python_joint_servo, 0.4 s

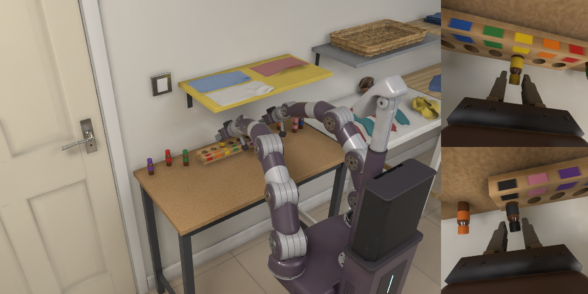R joints 2 20 21 71 6 17 -7, 684 -200 86, 77 1 -63, -1 100 1, 33. L joints -19 31 12 66 -34 27 42, 689 33 87, 77 0 -64, 1 100 1, 33. Torso joints 411. Base. Camera -606 872 1027, 71 -45 -54, -55 -84 -2
right.servo_j([0.028, 0.350, 0.369, 1.240, 0.109, 0.298, -0.119])
right.gripper.move(0.033)
left.servo_j([-0.330, 0.534, 0.203, 1.156, -0.585, 0.470, 0.740])
left.gripper.move(0.033)
torso.move(0.411)
base.move(0.000, 0.000, 0.000)

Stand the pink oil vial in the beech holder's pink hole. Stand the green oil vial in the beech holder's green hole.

right.servo_j([0.032, 0.233, 0.383, 1.334, 0.113, 0.309, -0.126])
left.servo_j([-0.351, 0.418, 0.225, 1.248, -0.604, 0.486, 0.769])
